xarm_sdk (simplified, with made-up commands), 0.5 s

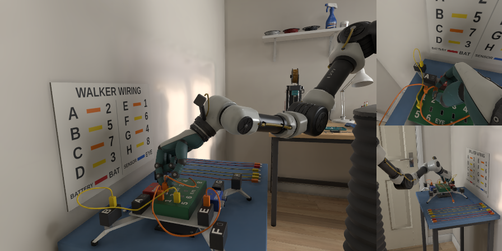R 691 -352 110, 48 29 -83, 50 -87 -2, 2, tips 16 35 124, 16 59 125, 7 45 64, -10 43 57, -21 41 52. Base. Camera 951 83 324, -60 -78 -16, -79 61 -4
arm.set_servo_cartesian([690.7, -352.4, 110.3, -179.0, -34.1, 29.1])
arm.set_gripper_position(15)
arm.move_thumb(15.8, 35.3, 124.2)
arm.move_index(15.7, 59.0, 125.4)
arm.move_middle(6.8, 44.8, 63.9)
arm.move_ring(-10.1, 42.5, 56.7)
arm.move_little(-21.5, 41.5, 51.5)
base.move(0.0, 0.0, 0.0)

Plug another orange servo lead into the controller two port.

arm.set_servo_cartesian([691.0, -352.1, 109.0, -178.8, -34.0, 29.1])
arm.set_gripper_position(0)
arm.move_thumb(17.7, 62.2, 112.2)
arm.move_index(20.6, 32.2, 112.5)
arm.move_middle(6.8, 44.8, 63.0)
arm.move_ring(-10.7, 43.2, 56.8)
arm.move_little(-21.4, 41.9, 51.4)
